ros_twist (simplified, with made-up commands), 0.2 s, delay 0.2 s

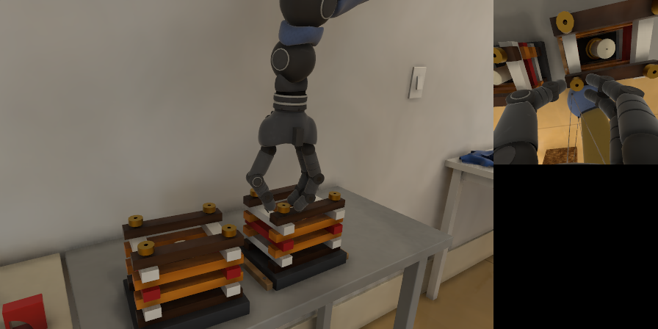R 617 -139 184, 1 0 -100, -50 -86 -1, 33, tips 0 -28 176, 15 27 178, -15 27 177. Base. Camera 261 379 456, 63 -72 -31, -75 -66 2

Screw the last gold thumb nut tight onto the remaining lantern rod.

twist: {linear: {x: -0.007, y: -0.001, z: -0.003}, angular: {x: 0.00, y: 0.01, z: 1.79}}
gripper: {position: 0.033}
thumb: {thumb_x: 0.000, thumb_y: 0.000, thumb_z: 0.000}
index: {index_x: 0.000, index_y: 0.000, index_z: 0.000}
middle: {middle_x: 0.000, middle_y: 0.000, middle_z: 0.000}
cmd_vel: {linear: {x: 0.000, y: 0.000}, angular: {z: 0.00}}
